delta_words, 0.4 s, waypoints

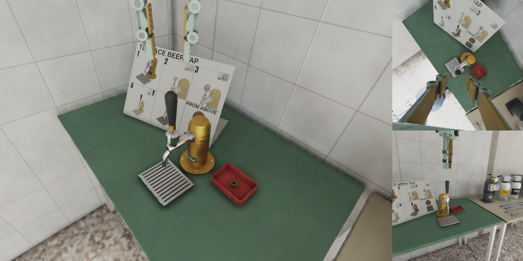R -47 143 418, 0 100 0, 100 0 0, 56. Camera 558, 3 65 76, 100 -4 0

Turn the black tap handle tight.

done
